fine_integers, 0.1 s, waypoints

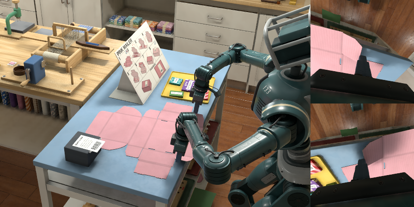R 414 -166 43, 10 0 -99, 0 100 0, 0. L 419 201 43, 12 -3 -99, 1 100 -2, 0. Base. Camera 196 1510 1199, 20 -81 -56, -97 -26 3
41438,-16602,4280,70,30389,-8,0,41915,20110,4257,157,30228,-386,0,0,0,0

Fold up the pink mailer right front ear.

41399,-15957,4599,23,30407,403,0,41805,18591,5129,382,30089,-3260,31,-10,-8,-2
